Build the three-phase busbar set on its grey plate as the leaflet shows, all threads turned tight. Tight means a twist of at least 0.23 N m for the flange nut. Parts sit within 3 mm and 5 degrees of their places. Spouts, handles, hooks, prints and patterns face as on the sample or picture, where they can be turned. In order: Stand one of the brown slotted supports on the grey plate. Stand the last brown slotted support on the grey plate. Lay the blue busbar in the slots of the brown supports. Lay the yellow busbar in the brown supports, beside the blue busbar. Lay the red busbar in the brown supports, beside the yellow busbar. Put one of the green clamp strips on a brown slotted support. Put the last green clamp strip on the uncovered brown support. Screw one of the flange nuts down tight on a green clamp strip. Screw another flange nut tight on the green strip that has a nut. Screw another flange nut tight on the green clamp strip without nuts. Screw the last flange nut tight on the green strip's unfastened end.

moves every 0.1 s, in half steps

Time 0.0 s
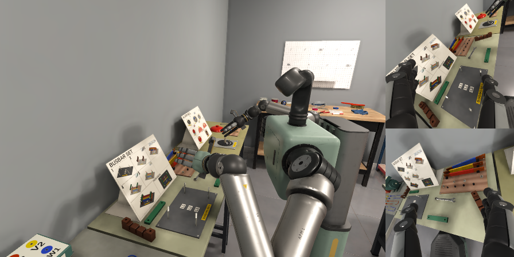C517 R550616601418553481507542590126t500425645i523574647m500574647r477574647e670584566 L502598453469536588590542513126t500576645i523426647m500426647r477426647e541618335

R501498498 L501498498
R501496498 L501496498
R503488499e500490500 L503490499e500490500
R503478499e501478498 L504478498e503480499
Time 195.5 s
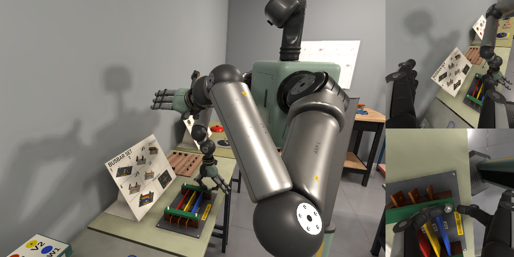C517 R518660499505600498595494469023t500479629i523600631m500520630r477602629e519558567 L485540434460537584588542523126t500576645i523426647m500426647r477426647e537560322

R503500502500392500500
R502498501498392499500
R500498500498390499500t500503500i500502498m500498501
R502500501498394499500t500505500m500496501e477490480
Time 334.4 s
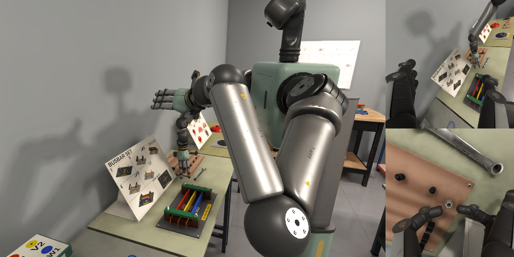C517 R481669564500600500518500402023t500478629i523603629m500520631r477602629e528540581 L485540435460537584588542523126t500576645i523426647m500426647r477426647e534564325

R501510498
R501510498
R503508499
R503508499
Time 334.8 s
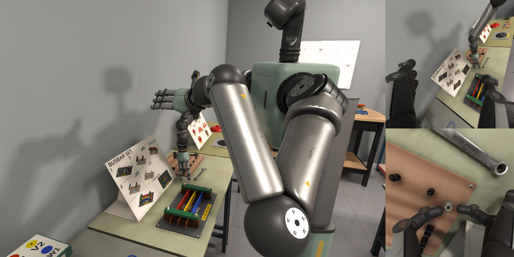C517 R481672564500600500517500402023t500478629i523603629m500520631r477602629e527542580 L485540435460537584588542523126t500576645i523426647m500426647r477426647e534564325

R501506498
R501504498
hold
R503502499
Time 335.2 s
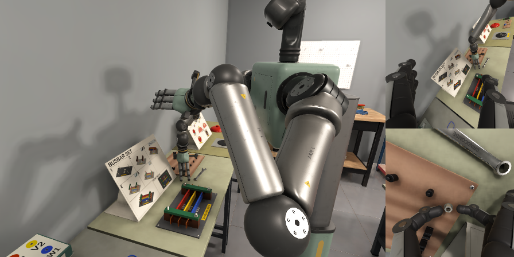C517 R481673564500600500518500402023t500478629i523603629m500520630r477602629e526543579 L485540435460537584588542523126t500576645i523426647m500426647r477426647e534564325

R503502499
R503498499
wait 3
Rm500501500
hold
Rt500501500m500500501
Rt500504500m500496500
Rt500505500m500495500
Rm500495500
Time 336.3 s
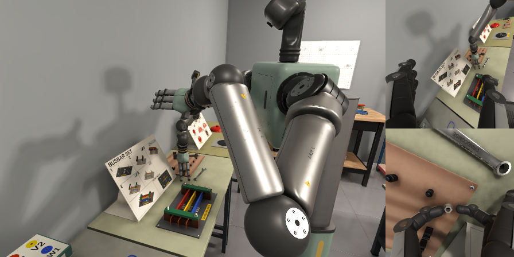C517 R481673564500600500518500402019t500481629i523603629m500517630r477602629e526543579 L485540435460537584588542523126t500576645i523426647m500426647r477426647e534564325

Rt500504500m500495500
Rm500495500
Rt500503500m500495500
Rt500499500m500499500
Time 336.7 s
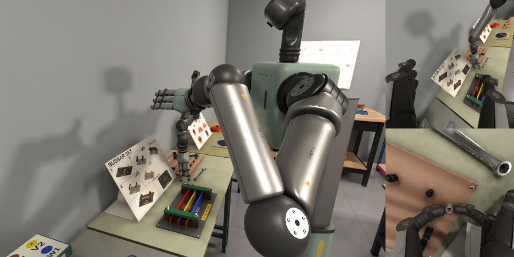C517 R481673564500600500518500402011t500484629i523603629m500513631r477602629e526543579 L485540435460537584588542523126t500576645i523426647m500426647r477426647e534564325

Rt500501499i500499501m500497498r500498502
Rt500502497i500496504m500494496r500495504
Rt500504497i500493506m500493496r500494505
Ri500493506r500494505
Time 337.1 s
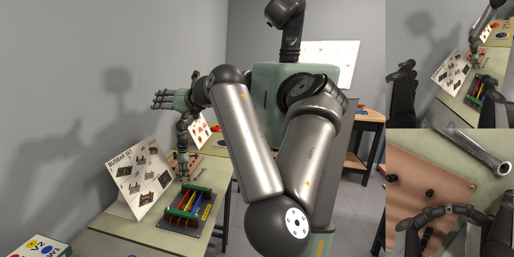C517 R481673564500600500518500402011t500483628i523599632m500512630r477599632e526543579 L485540435460537584588542523126t500576645i523426647m500426647r477426647e534564325

Rt500505498i500493505m500492496r500494505
Ri500493505r500493505
Ri500494504r500493505
Ri500493504r500493504
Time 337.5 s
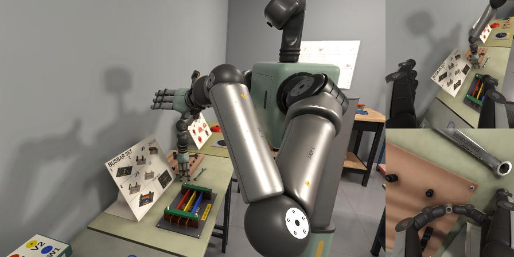C517 R481673564500600500518500402011t500483628i523591638m500512630r477591638e526543579 L485540435460537584588542523126t500576645i523426647m500426647r477426647e534564325

R501486498i500493504r500493504
R501472498i500494504r500493504e515496511
R501452498i500494503r500493504
R503432499500498500500r500493504
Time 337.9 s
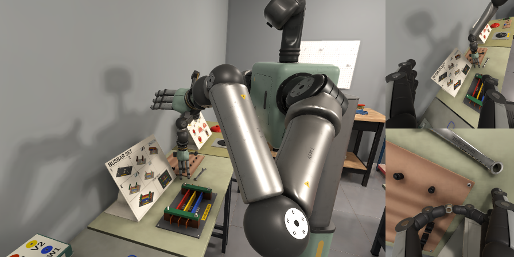C517 R481667564500600500518500402011t500484628i523584642m500512630r477584642e529541582 L485540435460537584588542523126t500576645i523426647m500426647r477426647e534564325

R501420487500488500500
R500420472500474500500i500497501r500496502
R496432459500458500500i500496501
R494450450501446498500
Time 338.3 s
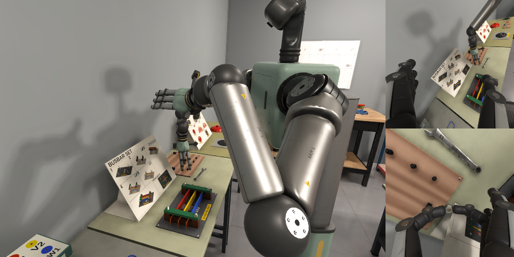C517 R481651559499600500536500407011t500484628i523579644m500512630r477579645e534534585 L485540435460537584588542523126t500576645i523426647m500426647r477426647e534564325

R493468440499434497500
R494482434498428499500
R497492434500428500500e460490477
R495496433500426500500
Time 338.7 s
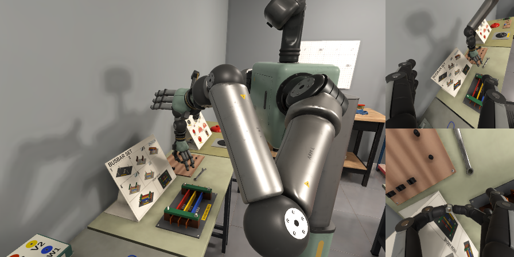C517 R479647546500600500578500437011t500484628i523577645m500512630r477578645e527532582 L485540435460537584588542523126t500576645i523426647m500426647r477426647e534564325

R495498433498426499500
R495498433498426499500
R495498433498426499500
R494498434499426502500
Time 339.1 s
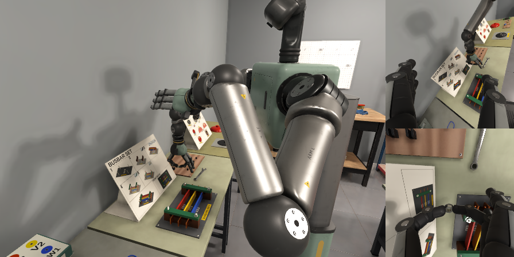C517 R478647531500600500599500488011t500484628i523577645m500512630r477578645e518531575 L485540435460537584588542523126t500576645i523426647m500426647r477426647e534564325

R494498434499426502500e452492456
R495498433498424499500e453494454
R495498433498426499500e457500454
R497500434500426500500e464512458
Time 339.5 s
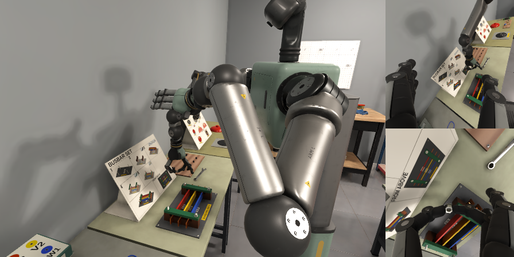C517 R476647517500600500590500543011t500484628i523577645m500512630r477578645e509531566 L485540435460537584588542523126t500576645i523426647m500426647r477426647e535563325

R495500433499426502500e465510457
R496500435498426499500
R494498434498426499500
R494498434498426499500
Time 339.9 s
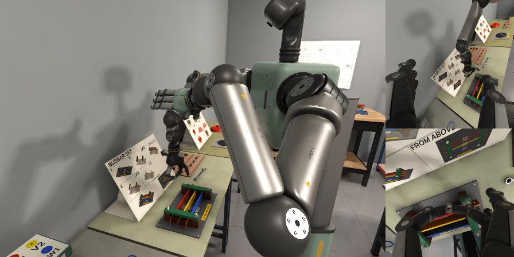C517 R475647502500600500553500585011t500484628i523577645m500512630r477578645e501531556 L485540435460537584588542523126t500576645i523426647m500426647r477426647e534563325

R496498435499426502500
R495498433499424502500
R494498434498426499500
R494498434498426499500
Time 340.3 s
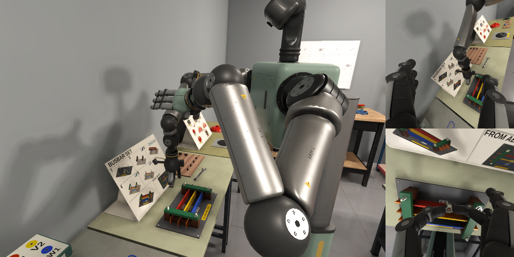C517 R473647488500600500500500600011t500484628i523577645m500512630r477578645e494530543 L485540434460537584588542523126t500576645i523426647m500426647r477426647e534563325

R496498435500426500500
R496498435500428500500e481510441
R496500435497426501500e482510439
R496504438497426501500e484498435
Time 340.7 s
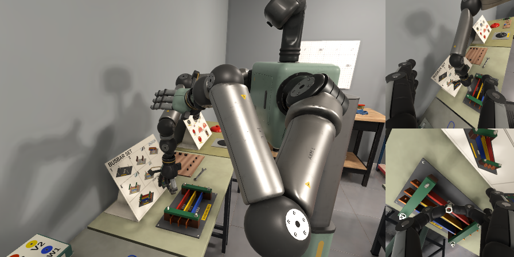C517 R472647473500600500446500584011t500484628i523577645m500512630r477578645e489531529 L485540434460536584588542523126t500576645i523426647m500426647r477426647e534564325

R494506441499432502500e486496432
R495510449500440500500e490502437
R498516460500452500500
R499520469500464500500
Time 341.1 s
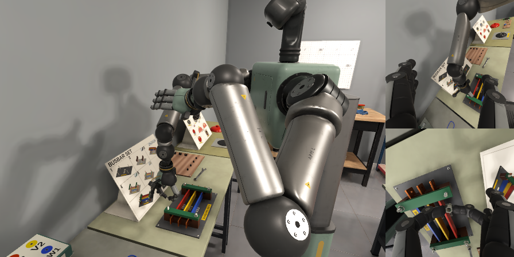C517 R470650462500600501415500552011t500484628i523577645m500512630r477578645e487530516 L485540434460536584588542523126t500576645i523426647m500426647r477426647e534563325

R502520485498480499500
R502516497497492501500
R501510503499498502500
hold
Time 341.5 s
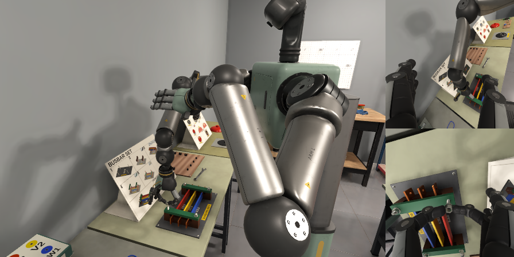C517 R470653460500600500410500544011t500484628i523577645m500512630r477578645e487533513 L485540434460536584588542523126t500576645i523426647m500426647r477426647e534563325

R503500502
hold
hold
hold
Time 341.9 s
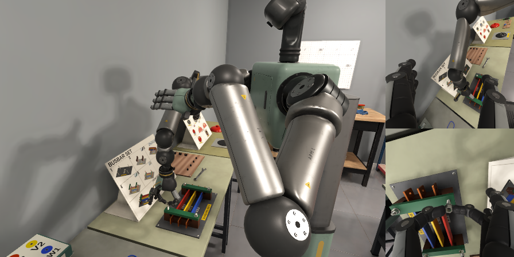C517 R470654460500600500410500544011t500484628i523577645m500512630r477578645e487533513 L485540434460536584588542523126t500576645i523426647m500426647r477426647e534563325

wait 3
R502500504
hold
R502498504
R502498504
hold
hold
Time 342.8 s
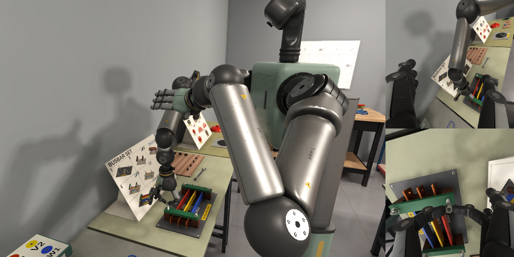C517 R470654460500600500410500544011t500484628i523577645m500512630r477578645e487533513 L485540434460536584588542523126t500576645i523426647m500426647r477426647e534564325

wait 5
R503502499
R503508499
R503510499499500502500
R503508499
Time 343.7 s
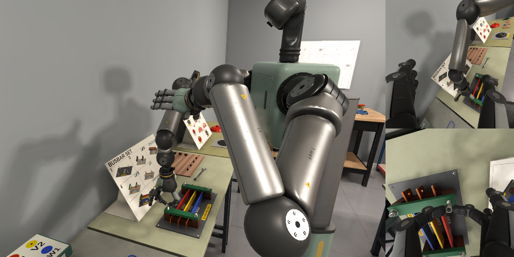C517 R470655460500600500410500544011t500484628i523577645m500512630r477578645e487534513 L485540434460536584588542523126t500576645i523426647m500426647r477426647e534564325

R502506501
R503506502
R503504502
R503504502
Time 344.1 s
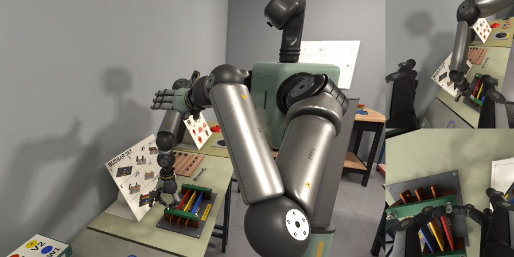C517 R471657459499600500410499544011t500484628i523577645m500512630r477578645e487535512 L485540434460536584588542523126t500576645i523426647m500426647r477426647e534563325

R502504504
R503506502
R502506501
R502504501
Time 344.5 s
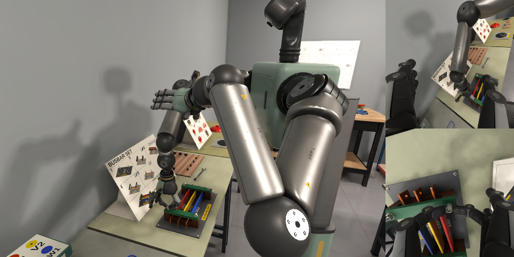C517 R471658460499600500410499544011t500484628i523577645m500512630r477578645e487536512 L485540434460536584588542523126t500576645i523426647m500426647r477426647e534564325

R502502501
R502502501
R502502501
R502498501
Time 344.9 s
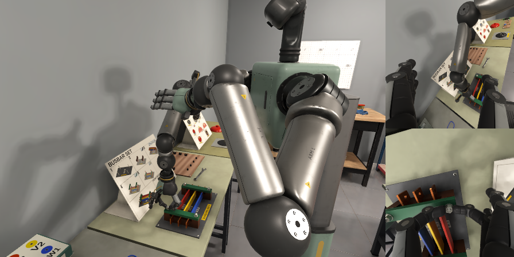C517 R471659460499600500410499544011t500484628i523577645m500512630r477578645e487537512 L485540434460536584588542523126t500576645i523426647m500426647r477426647e534563325

hold
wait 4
R503498502502516504500t500506498i500501500m500490495
R505500503505536507500t500506497m500489494
R505500503506566506500t500507497m500488493
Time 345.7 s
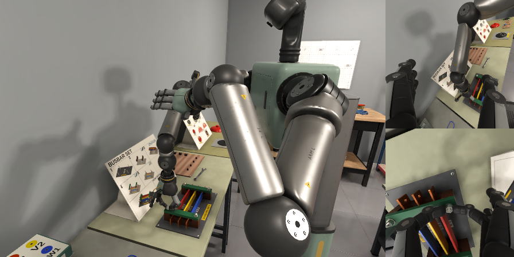C517 R471659460497600502417496555011t500484629i523578645m500513631r477578645e487538512 L485540434460536584588542523126t500576645i523426647m500426647r477426647e534563325

R505500503504594505500
R505500503503606502500r500499500
R505500503502610501500
R506500501502612501500
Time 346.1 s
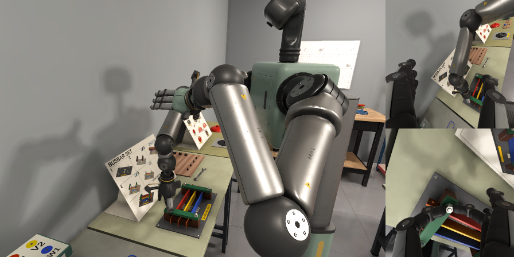C517 R471659460498600506477494597011t500484629i523578645m500513631r477577645e488545513 L485540434460536584588542523126t500576645i523426647m500426647r477426647e534563325

R506502501502610501500
R506502501502610501500
R506502501503608499500
R504502500506610494500
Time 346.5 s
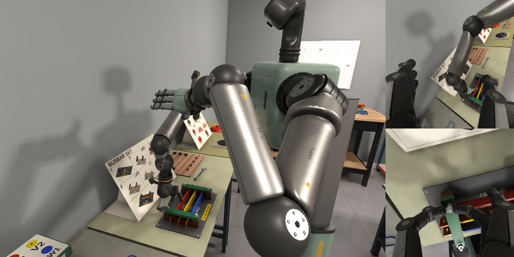C517 R471659460503600506554493584011t500484629i523578645m500513631r477577645e491552515 L485540434460536584588542523126t500576645i523426647m500426647r477426647e534563325

R504502500510610490500
R504502500510608487500e503512479
R503500499505610487500
R504500500502610492500
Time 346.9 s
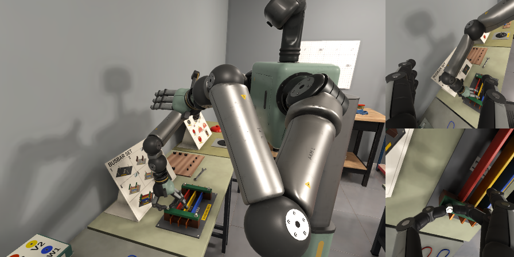C517 R471659460516599503597483517010t500485628i523578645m500513631r477577645e492556514 L485540434460536584588542523126t500576645i523426647m500426647r477426647e535563325

R503502502500610496500t500504499m500489494r500501500
R503502502498610499500t500502500i500504498m500494497r500505498
R505504503502608501500i500508496r500509496e522528554
R505504503505608503500i500510495r500509495
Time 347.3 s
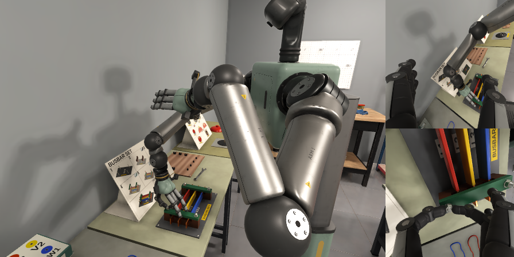C517 R471659459514598489579482441009t500484629i523581643m500512630r477581644e496562525 L485540434460536584588542523126t500576645i523426647m500426647r477426647e535564325

R506504501510610506500i500509496r500508495
R506504501514608508500
R506504501518608506500t500503499i500503498m500495498r500504497e509520492
R505504503512608503500i500503498e499506486
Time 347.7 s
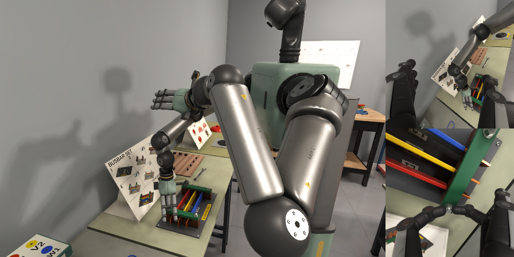C517 R470659459501600492510492401009t500484629i523590639m500511629r477589639e500567528 L485540434460536584588542523126t500576645i523426647m500426647r477426647e534564325

R505504503506608501500e495494493
R504502505502610501500i500501499
R504502505502610501500t500504498i500500499m500493497r500500501e500500496
R504502505502610501500i500499500r500498502e493490492
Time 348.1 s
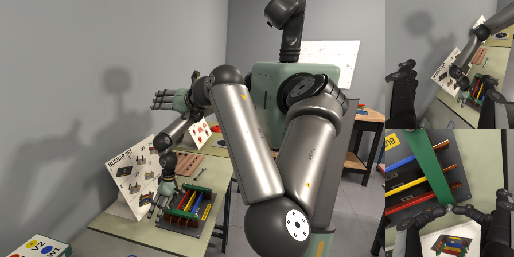C517 R470659459495600496434494425009t500485629i523591638m500512630r477591638e500567528 L485540434460536584588542523126t500576645i523426647m500426647r477426647e534563325

R506502506500604500500t500503499i500499501m500494498e493492492
R506502506500580500500t500501499i500500501m500498499r500499500e500504493
R506502506502548501500t500499500m500499500r500501499e501506494
R506500506500510500500m500501500e495492497
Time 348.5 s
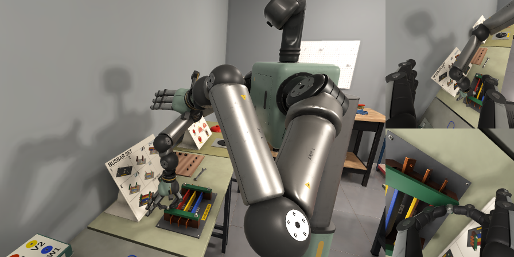C517 R470659459493600499404493474010t500485629i523592638m500513629r477589639e499567526 L485540434460536584588542523126t500576645i523426647m500426647r477426647e534563325

R504496505500476500500t500498500i500499500e487476499
R502496504500438500500t500498500i500501499
R502498501500412500500t500496500i500503498m500502500
R502500501498402499500t500495500i500507495m500505500r500504497e487470502
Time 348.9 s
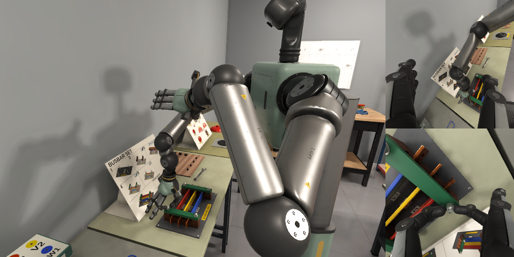C517 R471659460495600497421494439014t500483629i523589640m500515630r477590638e497562527 L485540434460536584588542523126t500576645i523426647m500426647r477426647e534564325

R502498501498400499500i500505496m500506500r500508494
R501496503498398499500i500504497r500509493
R502498501498400499500i500505496m500502500r500507495
R502498501493400500500i500508494r500505496
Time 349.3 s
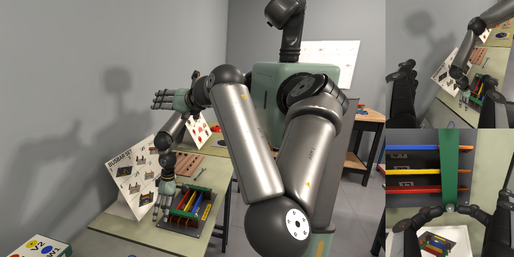C517 R471659459499600494484494401023t500479629i523596635m500520630r477598632e494556526 L485540434460536584588542523126t500576645i523426647m500426647r477426647e535563325

R501498503489400498500r500504497
R500498504484400495500i500504496
R499498502483400493500i500504497
R501500503488400493500
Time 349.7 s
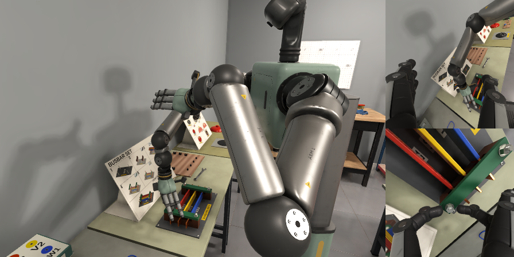C517 R471659460509599487555484418024t500479629i523600632m500520630r477603629e492551527 L485540434460536584588542523126t500576645i523426647m500426647r477426647e535563325

R501498498493400496500
R501498498498400499500
R501496498500400500500
R502496501500400500500e486466428
